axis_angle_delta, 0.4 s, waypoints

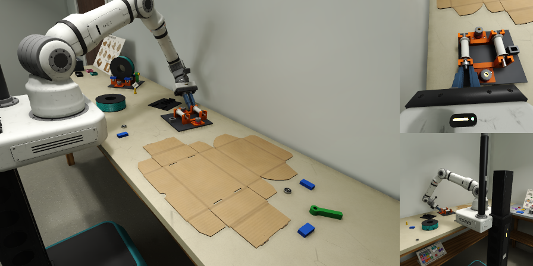R 627 64 859, -8 -71 -70, -100 10 1, 13. Base. Camera -55 -822 1294, 57 68 -46, 78 -62 5

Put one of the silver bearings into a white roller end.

position: 0.1 1.4 0.8; rotation: -1.00 0.06 0.04 0.1; gripper: 3.5
base: 0.0 0.0 0.0
